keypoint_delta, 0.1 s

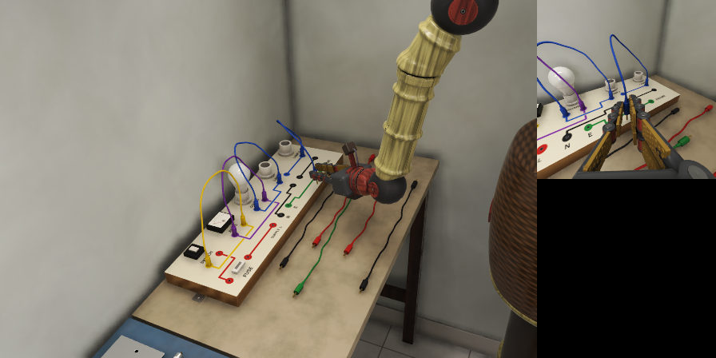R 63 773 1178, -50 35 79, 85 -1 53, 12. Base. Camera 878, -5 55 83, 100 9 0

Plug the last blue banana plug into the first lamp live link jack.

R487526540486462501464462492 B500500500
